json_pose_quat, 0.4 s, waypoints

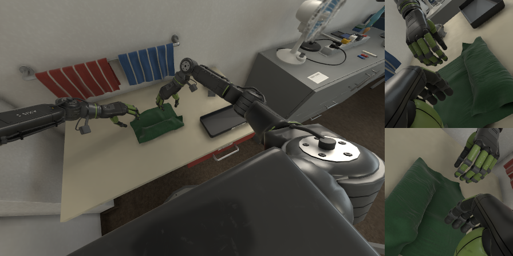R 549 -120 840, 1 9 -100, 7 99 9, 54, tips 15 12 124, 21 81 126, 4 81 126, -13 82 122, -28 84 109. L 539 79 843, 2 -24 -97, -10 97 -24, 54, tips 15 -12 124, 21 -81 125, 4 -81 125, -13 -82 122, -28 -84 109. Base. Head -26 57. Camera 86 -30 1348, 48 -24 -84, -44 -90 0
{"right": {"position": [0.549, -0.120, 0.840], "rotation": [0.004, 0.037, 0.998, 0.044], "gripper": 0.054, "thumb": [0.015, 0.012, 0.124], "index": [0.021, 0.081, 0.126], "middle": [0.004, 0.081, 0.126], "ring": [-0.013, 0.082, 0.122], "little": [-0.028, 0.084, 0.109]}, "left": {"position": [0.539, 0.079, 0.843], "rotation": [0.006, -0.053, 0.991, -0.121], "gripper": 0.054, "thumb": [0.015, -0.012, 0.124], "index": [0.021, -0.081, 0.125], "middle": [0.004, -0.081, 0.125], "ring": [-0.013, -0.082, 0.122], "little": [-0.028, -0.084, 0.109]}, "base": [0.000, 0.000, 0.000], "head": [-0.450, 1.001]}

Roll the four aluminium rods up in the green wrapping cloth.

{"right": {"position": [0.596, -0.121, 0.849], "rotation": [0.004, 0.136, 0.991, 0.019]}, "left": {"position": [0.569, 0.070, 0.852], "rotation": [0.010, -0.126, 0.992, -0.028]}}
